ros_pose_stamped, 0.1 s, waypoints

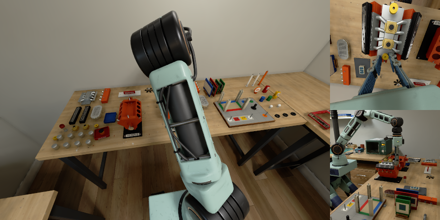R 571 -10 960, -1 0 -100, -41 91 0, 27. Base. Camera 0 123 1392, 70 -11 -71, -15 -99 0
pose: {position: {x: 0.5711, y: -0.0103, z: 0.9596}, orientation: {x: 0.209, y: -0.978, z: -0.001, w: 0.005}}
gripper: {position: 0.0267}
base: {forward: 0.0000, left: 0.0000, turn_left: 0.000}

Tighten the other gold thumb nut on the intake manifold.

pose: {position: {x: 0.5711, y: -0.0112, z: 0.9762}, orientation: {x: 0.336, y: -0.942, z: 0.000, w: 0.005}}
base: {forward: 0.0001, left: -0.0006, turn_left: 0.001}
